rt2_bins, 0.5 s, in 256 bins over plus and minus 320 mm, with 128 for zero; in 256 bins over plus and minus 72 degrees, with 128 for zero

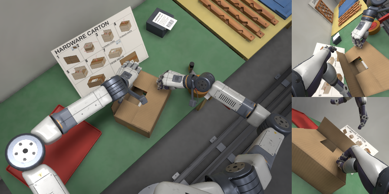R 563 -226 921, 28 32 -90, 59 68 43, 0, tips 15 49 121, 21 54 126, 5 48 123, -13 51 122, -28 53 109. L 575 -78 1059, 11 9 -99, -63 78 0, 96, tips 15 36 106, 21 -130 107, 4 -130 108, -12 -130 105, -31 -125 84. Base. Camera 140 46 2030, 34 -16 -93, -43 -90 0

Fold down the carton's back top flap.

0 128 128 128 128 128 128 255 126 117 133 129 134 131 128 131 130 128 128 128 128 128 128 128 129 129 128 128 128 0 128 128 128 128 128 128 128 128 128 128 128 128 128 128 128 128 128 128
